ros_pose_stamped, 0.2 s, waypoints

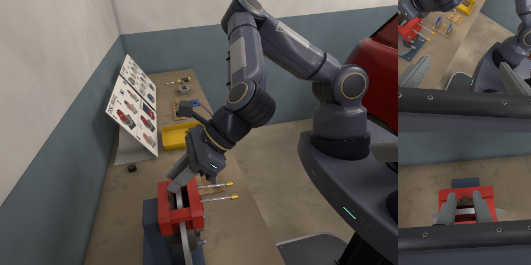R 575 -23 1057, 72 -3 -69, -4 -100 0, 26. L 299 165 1259, 10 -77 -63, -92 -31 24, 110. Base. Camera 566 319 1400, -13 -82 -56, -98 20 -7
right_pose: {position: {x: 0.5749, y: -0.0230, z: 1.0565}, orientation: {x: 0.920, y: -0.016, z: 0.391, w: 0.007}}
right_gripper: {position: 0.0259}
left_pose: {position: {x: 0.2992, y: 0.1652, z: 1.2593}, orientation: {x: 0.762, y: -0.482, z: 0.275, w: 0.333}}
left_gripper: {position: 0.1100}
base: {forward: 0.0000, left: 0.0000, turn_left: 0.000}

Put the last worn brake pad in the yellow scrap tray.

right_pose: {position: {x: 0.5854, y: -0.0235, z: 1.0357}, orientation: {x: 0.920, y: -0.016, z: 0.391, w: 0.007}}
left_pose: {position: {x: 0.2992, y: 0.1653, z: 1.2593}, orientation: {x: 0.762, y: -0.482, z: 0.275, w: 0.333}}
